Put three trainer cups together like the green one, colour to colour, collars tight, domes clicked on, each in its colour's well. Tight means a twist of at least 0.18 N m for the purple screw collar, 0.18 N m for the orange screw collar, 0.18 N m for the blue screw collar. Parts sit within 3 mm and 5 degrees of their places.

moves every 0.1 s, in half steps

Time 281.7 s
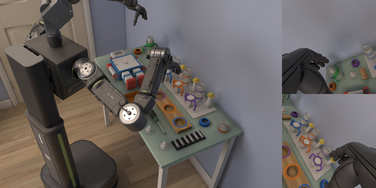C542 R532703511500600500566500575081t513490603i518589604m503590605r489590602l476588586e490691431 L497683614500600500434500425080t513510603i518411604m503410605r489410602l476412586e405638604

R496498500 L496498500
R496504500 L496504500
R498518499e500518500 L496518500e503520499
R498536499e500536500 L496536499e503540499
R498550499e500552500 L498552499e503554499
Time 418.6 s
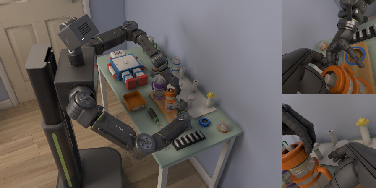C542 R545764525446542573581500559080t513493604i518585605m503585605r489586602l476584588e498733428 L540749533500600500414500551053t513496605i520431605m505431605r491464548l481465543e481696609

R460528553t500506500i500496500m500494500r500495500l500496502e499516523 L498528499r500500499
R463524545m500494500r500495500l500496502e500512522 L498520499i499515498m500513497l500500499
R473516530t500505500i500496500m500494501r500495500l500496502e500508515 L498514499
R484510519t500505500i500496499m500495500r500494500l500496502e500506511 L498510499500492500500
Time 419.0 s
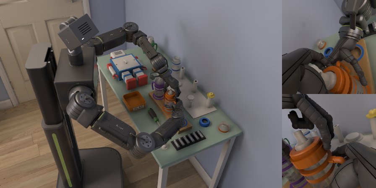C542 R540768532446542573581500559067t513500604i518580606m503578605r489580602l476579590e497735431 L540753533500600500414500550052t512496605i520431605m505431605r492464547l481465543e481698609

Rt500506500i500496500m500495500r500495500l500496502e501504509 L497506501500456500500
Rt500506500i500496500m500495500r500495500l500496501 L499504502502412501500
Rt500505500i500494500m500495500r500495500l500495501 L499504502500378500500e547482437
Rt500505500m500498500r500495500l500496500 L497504501500362500500e559446410
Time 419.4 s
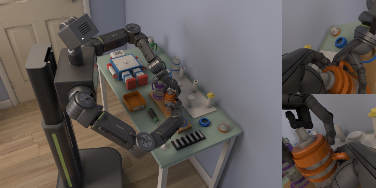C542 R540769533446542573581500559055t513506604i518574605m503574605r489573602l477571593e497736432 L540753533499600500400499506052t507495604i522431605m505430605r492464547l481465542e485698604

Rt499500500i500495500m500500499r500495500l500499499 L497504501501356498500t509471496i497516498m500515497r500499500e562396376
Ri500499500m500501500r500495500l500501499 L497504503503362499500e552370353
Rt501511500i500495500m500498500r500499500l499500498 L499502508505396498500t512471496e533396380
Rt502523498i499490500m500494500r500497500 Le515438424
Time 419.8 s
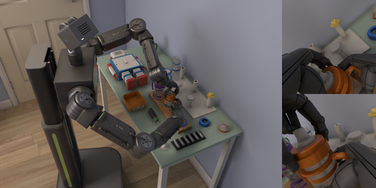C542 R540769533446542573580500559053t512506604i518571605m503572605r489571602l477568593e497736432 L540753533500600499418500442052t507495604i522431605m505429605r492464547l481465542e493680585

Rt503530495i499486499m500492499r500496500 L498502506503472499500t514471496
Rt503528495i499485498
Rt503528495i499484498m500492499l500499500
Lt513471496
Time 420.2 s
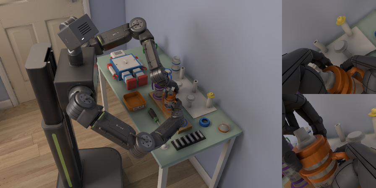C542 R540769533446542572580500560051t511508604i518571606m503572605r489571602l477568592e497736432 L540753533500600500422500437052t509495604i522431605m506430605r492464547l481465542e493677581

Rt504527495
L497502501500520500500t514475497i496514498m499512498e494486504
L498504499500562500500t514478498i496512498m499511498e481478531
R497500501 L498504499500600500500t513480499i496511499m499510499
